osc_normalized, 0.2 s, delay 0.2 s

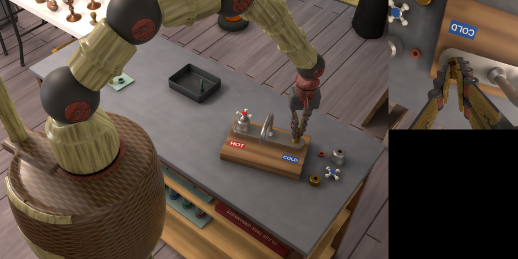R 615 -350 113, 0 0 -100, -50 87 0, 9. Base. Camera -399 -636 1178, 57 40 -72, 54 -84 -4

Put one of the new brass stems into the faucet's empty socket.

[0.000, 0.000, 0.000, 0.000, 0.000, 0.000, 0.58, 0.000, 0.000, 0.000]
